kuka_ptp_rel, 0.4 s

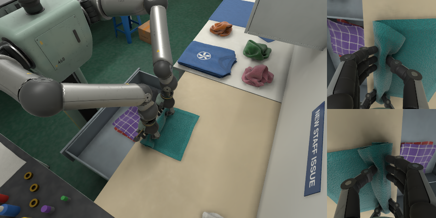R joints 103 9 -126 83 -58 23 -16, 545 -57 824, -12 3 -99, -99 0 12, 17, tips 0 -18 145, 23 17 147, 0 16 147, -23 17 147. L joints 103 14 -126 85 -60 23 -19, 542 93 825, -14 -2 -99, 99 0 -14, 17, tips 0 18 145, 23 -16 147, 0 -16 147, -23 -16 147. Torso joints 692. Base. Camera 832 -357 1592, -32 49 -81, 87 49 -4

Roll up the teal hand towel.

R: PTP_REL {A1 0.36, A2 0.56, A3 0.18, A4 1.08, A5 0.52, A6 -2.24, A7 0.60}
R: GRIP(26.0)
R: SET_thumb({thumb_x 0.0, thumb_y -3.5, thumb_z -0.2})
R: SET_index({index_x 0.0, index_y 2.9, index_z 0.0})
R: SET_middle({middle_x 0.0, middle_y 3.9, middle_z 0.0})
R: SET_ring({ring_x 0.0, ring_y 2.9, ring_z 0.0})
L: PTP_REL {A1 0.39, A2 0.56, A3 0.20, A4 1.28, A5 0.67, A6 -2.55, A7 0.76}
L: GRIP(24.9)
L: SET_thumb({thumb_x 0.0, thumb_y 3.0, thumb_z 0.1})
L: SET_index({index_x 0.0, index_y -2.9, index_z 0.1})
L: SET_middle({middle_x 0.0, middle_y -3.8, middle_z 0.1})
L: SET_ring({ring_x 0.0, ring_y -3.0, ring_z 0.0})
